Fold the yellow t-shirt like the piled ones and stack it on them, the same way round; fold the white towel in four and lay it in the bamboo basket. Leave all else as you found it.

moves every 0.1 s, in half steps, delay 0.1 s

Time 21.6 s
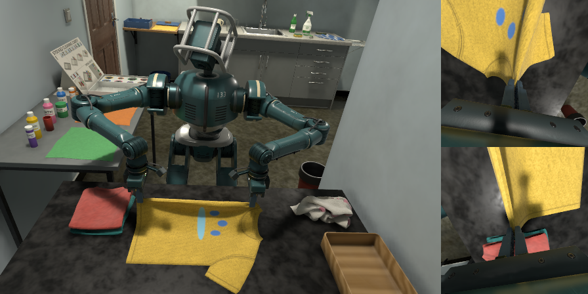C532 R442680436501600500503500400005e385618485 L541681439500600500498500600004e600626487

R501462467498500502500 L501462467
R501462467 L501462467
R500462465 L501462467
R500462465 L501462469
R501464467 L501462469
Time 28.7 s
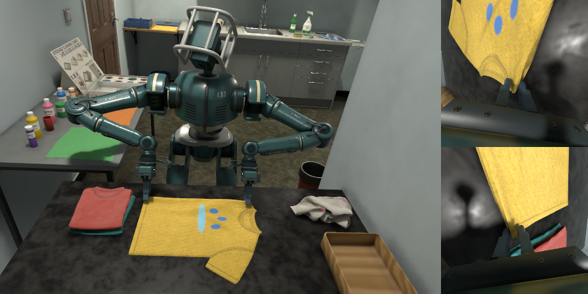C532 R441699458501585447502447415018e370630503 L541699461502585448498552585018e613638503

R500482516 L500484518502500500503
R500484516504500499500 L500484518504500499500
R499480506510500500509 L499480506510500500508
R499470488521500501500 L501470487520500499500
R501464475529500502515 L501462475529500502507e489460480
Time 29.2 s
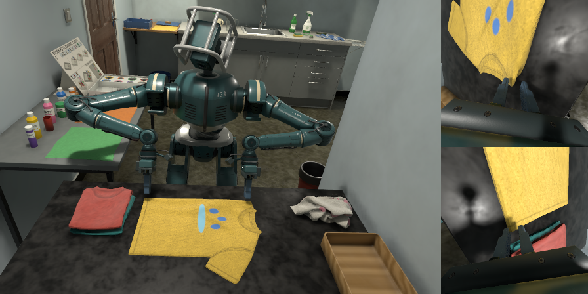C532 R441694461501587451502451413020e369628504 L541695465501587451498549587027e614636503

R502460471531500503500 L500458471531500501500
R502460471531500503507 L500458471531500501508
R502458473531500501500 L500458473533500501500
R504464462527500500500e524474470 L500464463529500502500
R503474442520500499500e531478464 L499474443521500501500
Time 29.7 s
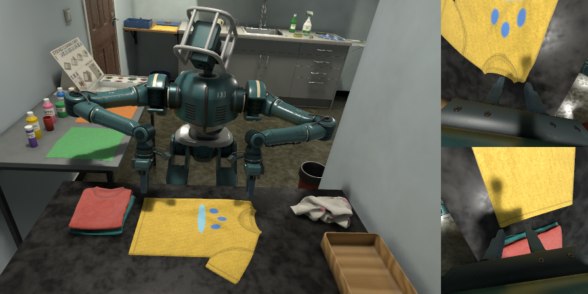C532 R441683453500598480502480402042e375619496 L541683457501598480498520598042e609626496

R504484427515500501500 L500484428515500501500
R503486423513500501500 L501486424511500502500
R503486423510500500500 L503484423511500502500
R501486422510500500500 L503484423510500500500
R503484421511500502500 L503484421510500500500
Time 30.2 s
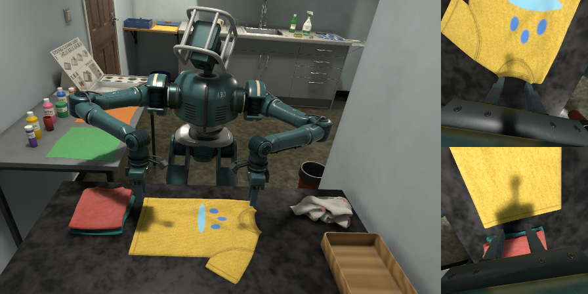C532 R442679437500600492502492400042e383617487 L541679440500600492498508600042e602625489

R503484421511500502500 L503484421510500500500
R503488440508500500500 L503488440508500500500
R499494469 L502494471
hold
hold
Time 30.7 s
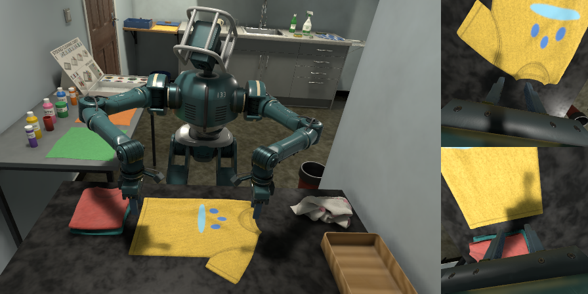C532 R443676421500600501503501400042e395617478 L541676424500600501498499600042e591624480

hold
hold
R501530496 L501530496
R502558491 L500560490
R502574489 L501576487
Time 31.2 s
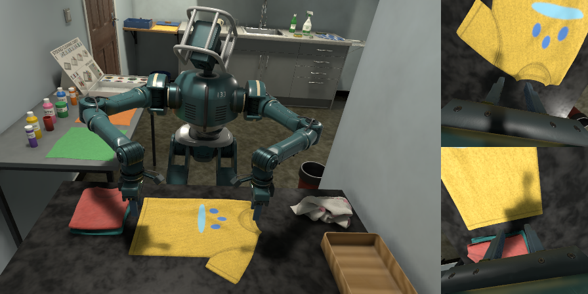C532 R443681420500600500503500400042e395620478 L542682423500600500498500600042e591626480

R502570491 L501570487
R502570491e511526493 L502570489
R502568491e515526493 L500568490
R501550494e511520493 L501550494
R502530498 L502528498e498510500
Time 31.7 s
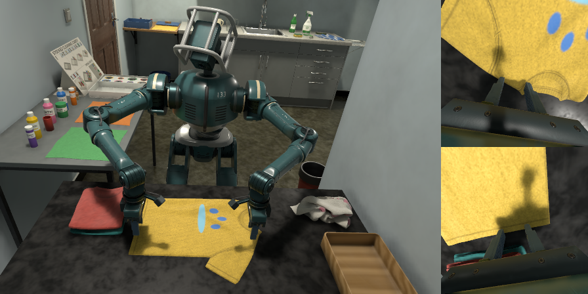C532 R443699418500600501503501400042e399627476 L542699421500600500498500600042e588634479

R500516500 L500518500e498502498
R500514500 L500514500
R500516500 L500514500
R500512500 L500512500
R500510500 L500510500
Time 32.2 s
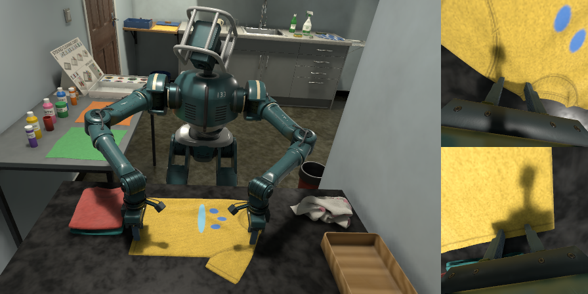C532 R443703418500600500503500400042e399628476 L542703421500600500498500600042e587635479

R500508500 L500508500
R500506500 L500506500
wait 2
L500504500
R500506500500500500490 L500504500500500500490
hold
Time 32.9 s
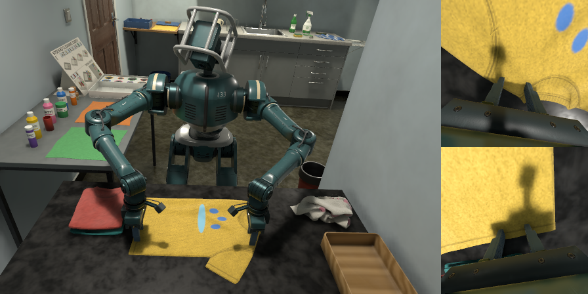C532 R443703418500600500503500400041e399629475 L542704421500600500498500600042e587636479

hold
hold
R498506500500500500490 L500504500500500500490
hold
hold
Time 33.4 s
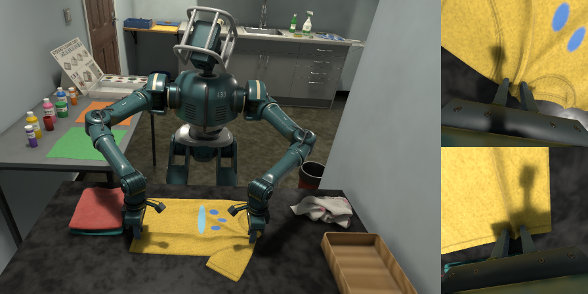C532 R443703418500600500503500400022e399629475 L542704421500600500498500600023e587636479

hold
R500506500500500500490 L502504500500500500490
hold
hold
hold
R498506500500500500493 L500504500500498500493
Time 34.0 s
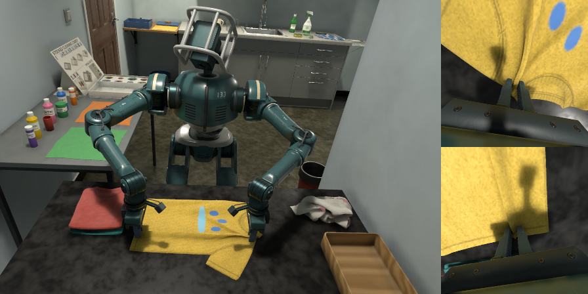C532 R443703418500600500503500400013e399629476 L542704421500600500498500600013e587636479

R498506500500500500493 L500504500500498500493
hold
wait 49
R499498504 L500496502
R498490509 L501488506
R496482509 L502480510
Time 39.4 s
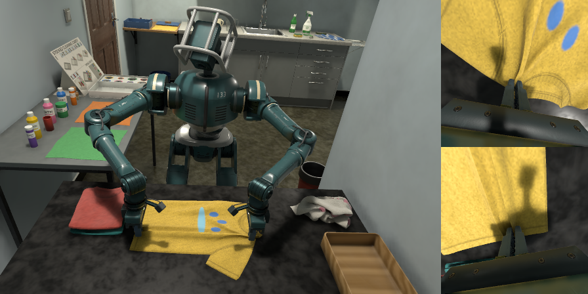C532 R443703418500600500503500400005e399628476 L542703421500600500497500600004e588636479

R498476511 L501476512
R498474519 L500474518
R498472527 L500472527
R497470531 L501470533
R499470533 L499470533
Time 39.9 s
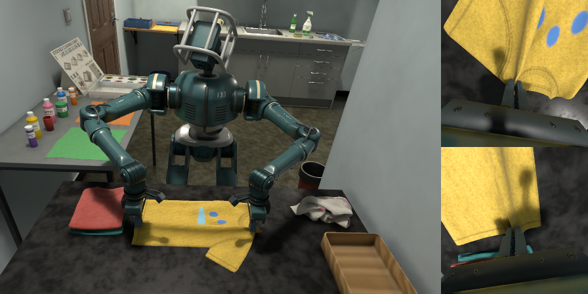C532 R443695424500600499503499400005e393624479 L542696427500600500497500600004e593632482

R499470533 L499470531
R497472533 L499470531
R497472531 L501472533
R499470531 L501472533
R499470531502500500500 L501470531
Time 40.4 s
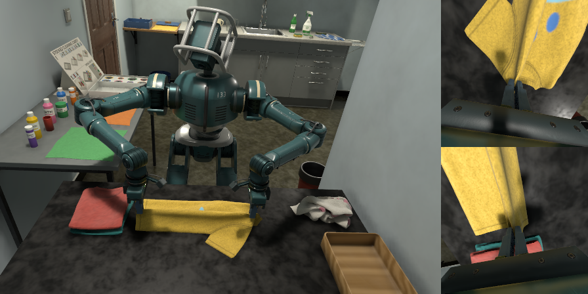C532 R442688432500600499503499400005e388621483 L542688435500600500497500600004e598629486

R497470531 L499470531
R497472533 L499472533
R499472533 L499472533
R499470533 L499470531
R499470533 L499470533
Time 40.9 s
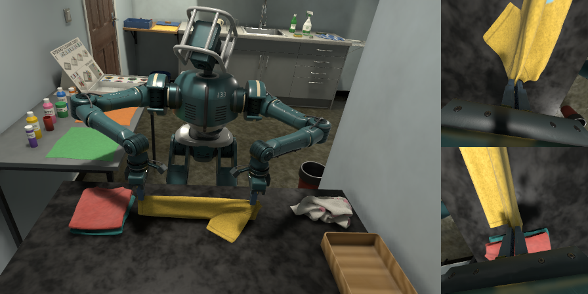C532 R442680441501600500503500400005e383617487 L542680444499600499497500600004e602626489

R497470531 L499470533
R497470533 L499470533
R497470533 L499470533
R499470533500500502500 L499470533
R499470533 L499470533
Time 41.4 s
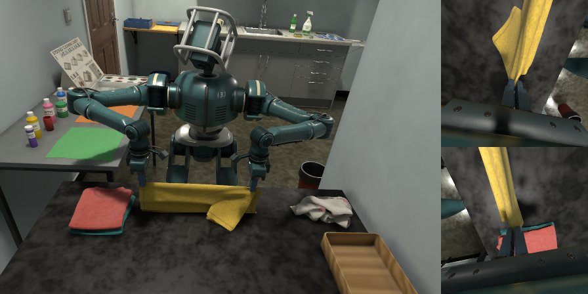C532 R442672448500600500503500400005e380615491 L541673451499600499497501600004e605623492

R497470533 L499470533
R497470533 L499470533
R499470533 L499470533502502498500
R499470533 L499470533
R498472529e493484514 L501472531
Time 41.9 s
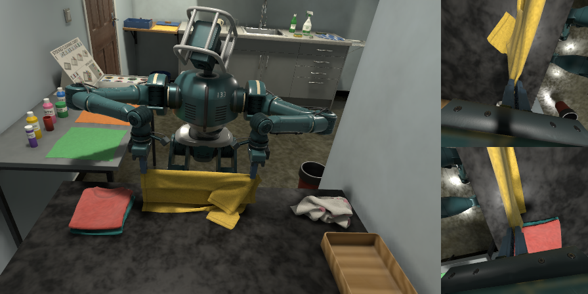C532 R442664457500600499503499400005e377612495 L541664460500600500498500600004e607620494

R498482519 L501482520e506484509
Le503492503
hold
hold
hold
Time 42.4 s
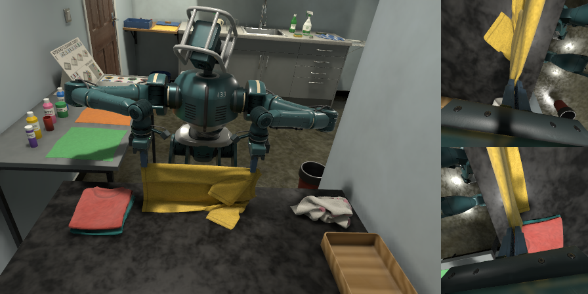C532 R441661460500600500503500400005e376610497 L541661463500600500498500600004e608618496

hold
hold
hold
hold
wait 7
R500496516 L500496516
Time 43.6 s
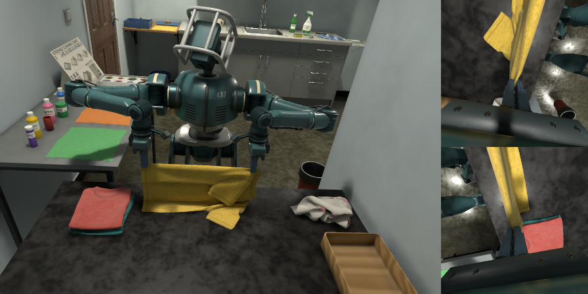C532 R442661460500600500503500400005e376610497 L541661463500600500498500600004e608618495

R497494533 L499494533
R498494544 L499494541
R497494542 L499494541
R499494541 L499494541
R499494539 L499494539
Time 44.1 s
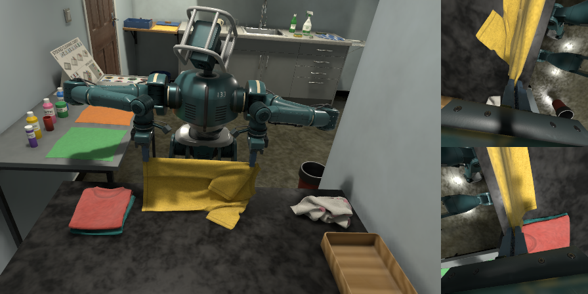C532 R441659470500600499503499400005e373610501 L541660473500600500498500600004e611617498

R498496525 L499496525
hold
hold
hold
hold
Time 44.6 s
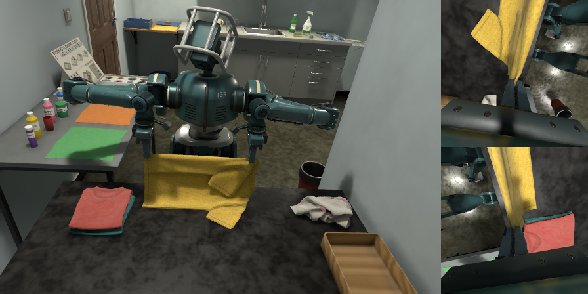C532 R441659473500600500503500400005e372610502 L541659476500600500498500600004e611617499

hold
hold
hold
hold
hold
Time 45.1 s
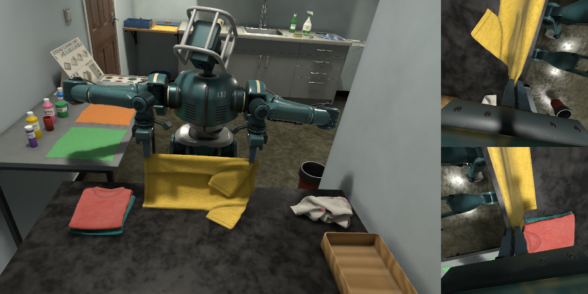C532 R441659473500600500503500400005e372610502 L541659476500600500498500600004e611617499

hold
hold
R502506473 L502506473
R503512448 L503512448
R501522440 L503522442
R501528451 L501528451e491506488
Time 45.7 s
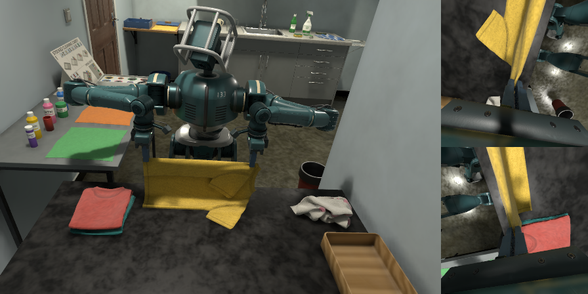C532 R441661467500600500503500400005e373611500 L541661469500600500498500600004e610618498

R502530456e516504480 L502532456
R502530456500500500500 L502530456
R501530461502500500500 L501530461502500500500
R501532467504500499500 L501530467504500501500
R500530471506500501500 L502530471504500501500
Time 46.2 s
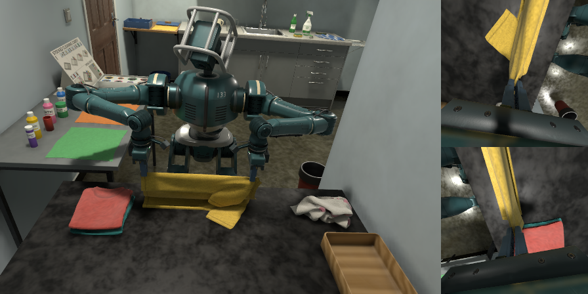C532 R442669456500600502503502400005e377613494 L541669458500600502498498600004e607620494

R502528471506500501500 L502530471506498501500
R502530471506500501500 L502530471506500501500
R500530473 L500530473506500501500
R500518484502500500500 L500518482502500500500
hold
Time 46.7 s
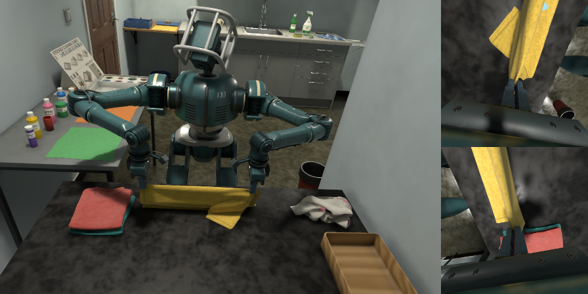C532 R442677448500600507503507400005e381616489 L541677451500600507498492600004e604624490

hold
hold
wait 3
R500498500
hold
hold
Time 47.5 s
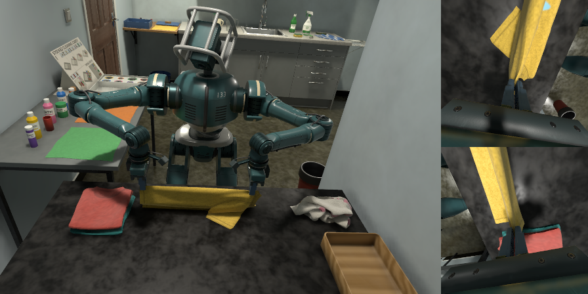C532 R442677448500600507503507400005e381617489 L541677451500600507498493600004e603624490

hold
hold
R499516488504500501500 L501516487504500499500
R501530475509500502500 L501530475508500500500
R501538469511500502500 L501538469510500500500
R501536469508500500500 L502536471510500500500
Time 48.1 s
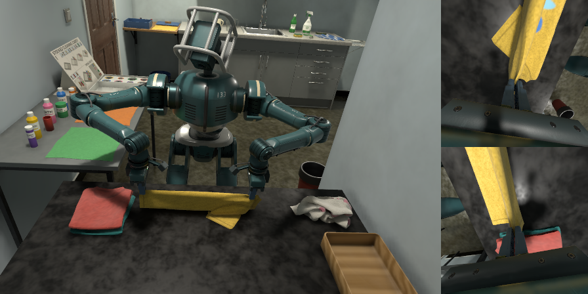C532 R442681445499599511503511401005e384618487 L542681447500599511497489599004e602626488

R502532471508500500500 L500532473508500500500
R502528471508500500500 L500528471508500500500
R500524471510500500500 L502526471508500500500
R500524471510500500500 L502524473508500500500
R500526473508500500500 L502524473508500500500
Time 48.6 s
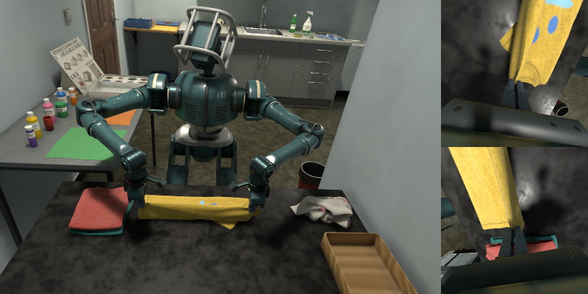C532 R442689437500598521503521402005e392623480 L542690439500598520497480598004e594630483

R502526473508500500500 L502524473510500500500
R500526471509500502500 L500524473510500500500
R500524471509500502500 L500524473508500500500
R501522477506500501500 L501524477506500501500
R502520483504500499500 L500520482504500501500
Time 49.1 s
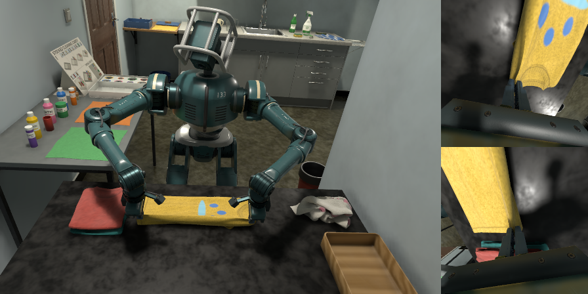C532 R442696430499596528502528404005e401627475 L542696433499596528498472596004e586634478

R503518485504500499500 L498518484504500499500
R501516485504500501500 L499516486504500499500
R500510490 L500512492
hold
R500500500
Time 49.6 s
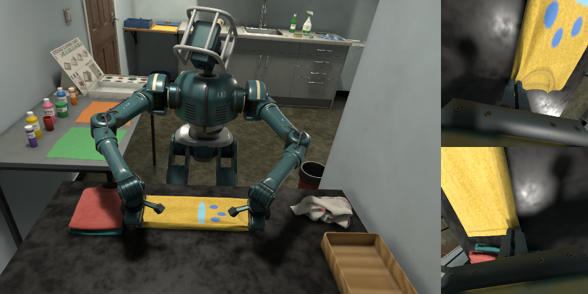C532 R443699427499595531502531405005e405630473 L542700430499595531497469595004e581635476

hold
R500500500500500500513 L500500498500500500514
hold
hold
hold
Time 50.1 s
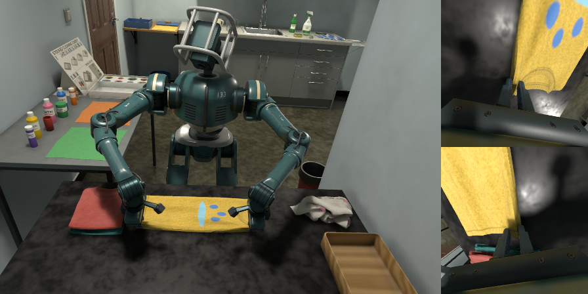C532 R443699427499595531502531405018e405630473 L542700430499595531497469595018e581635476

L500498500
R501494494498500500500 L501494494498500500500
R501488487 L501488487
R501484485498500498500 L501484485496500501500
R501484485496500499503 L499482486
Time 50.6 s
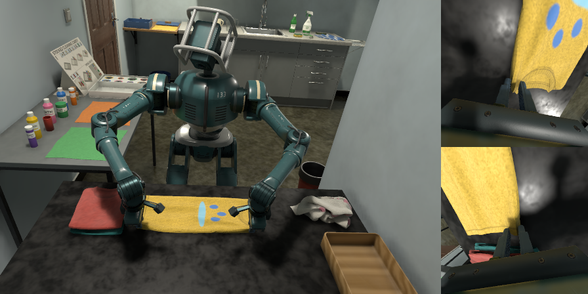C532 R443698425499595530502530405018e406629472 L542698428499595530498470595018e581635476

R501482485 L501482485496500499500
R501482485496500501506 L499482488496500499509
R501474494490500500500 L501474496492500500500
R500464502484500500507 L498464502485500499516
R501456506481500498500e463462517 L499458504482500500500
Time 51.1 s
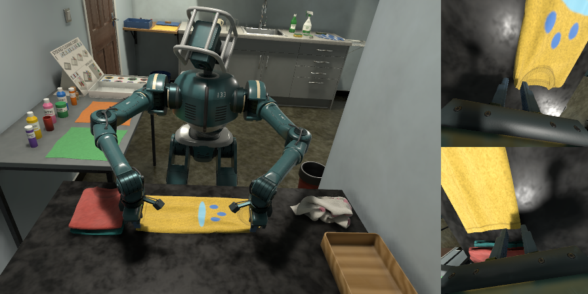C532 R443692423499597524502524403031e406626472 L542692426499597524498476597031e581632476

R502458510481500498504e465466516 L497458507482500500504
R509462521484500500500 L492462518484500500500
R514468534487500499504 L483466533485500499504
R518468541489500498500 L480470539487500499500
R518470541488500501504 L480470539487500499504
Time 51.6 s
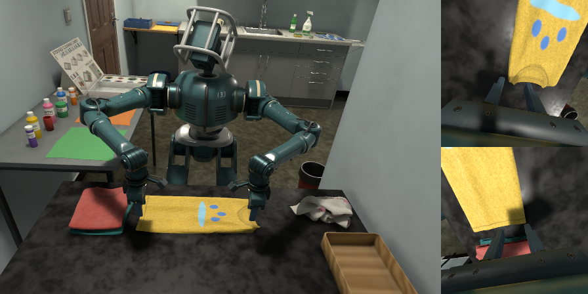C532 R445682428500600509502509400042e396619478 L539682431500600509498491600042e590627480

R518468541488500501500 L478470540488500501500
R517472539490500500500 L480470537490500500500
R510482524494500499500 L489482523494500499500
L496494509
hold
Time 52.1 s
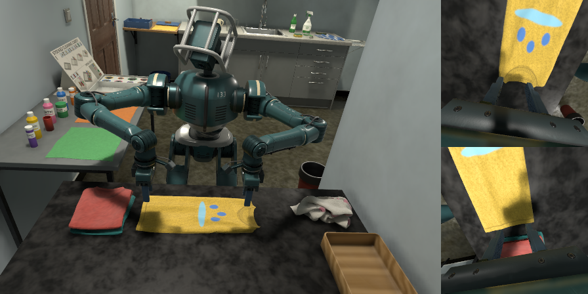C532 R449675436500600500502500400046e390615482 L535676439500600500498500600046e596624484

R502500500
R505500503500502500500 L498500498500502502500
R515504513497514497500 L488504491505514503500
R527508527495526495500 L476508485507526503500e471498480
R532510534493532495500 L467508483507532505500
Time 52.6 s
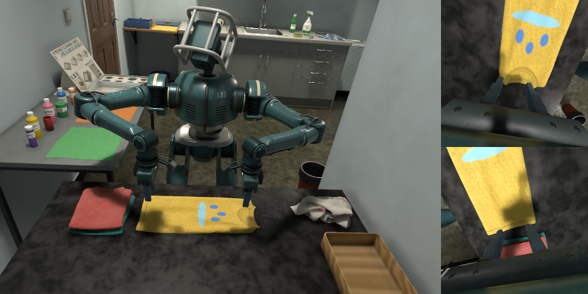C532 R452676439502600498493498400046e389615483 L533677437499600503507497600046e593624482

R535510535493534495500 L467508483507534505500
R537508535493534495500 L469510482507534505500
R535510535493534495500 L469508482507534505500
R535510535493532495500 L470508484507534505500
R535510535493532495500 L470508484507534505500
